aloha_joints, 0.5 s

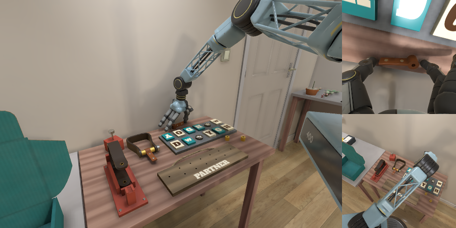R joints 59 69 27 74 -37 37 -84, 676 -573 26, 13 -6 -99, 46 89 0, 111, tips 0 -68 176, 30 125 156, 0 66 178, -30 125 156. Torso joints 572. Camera 335 353 497, 36 -85 -38, -92 -38 -2
[1.033, 1.196, 0.466, 1.298, -0.644, 0.650, -1.461, 0.73, 0.000, -0.068, 0.176, 0.030, 0.125, 0.156, 0.000, 0.066, 0.178, -0.030, 0.125, 0.156, 0.572]

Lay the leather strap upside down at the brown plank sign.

[1.032, 1.196, 0.465, 1.299, -0.644, 0.648, -1.460, 0.57, 0.000, -0.056, 0.176, 0.030, 0.126, 0.157, 0.000, 0.053, 0.178, -0.030, 0.126, 0.157, 0.572]
